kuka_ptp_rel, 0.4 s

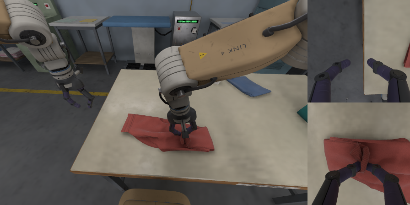R joints 125 -11 -119 94 -71 31 98, 353 -102 48, 0 -28 -96, 0 96 -28, 0, tips 0 -1 144, 0 16 145. L joints 132 33 -133 94 -69 30 -125, 434 325 95, 0 0 -100, 0 -100 0, 34, tips 0 26 146, 0 -25 147. Torso joints 384. Base. Camera 116 7 454, 70 4 -71, 6 -100 0

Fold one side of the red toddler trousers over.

R: PTP_REL {A1 -1.62, A2 -2.42, A3 -1.05, A4 -1.91, A5 -0.26, A6 -0.65, A7 0.40}
L: GRIP(34.5)
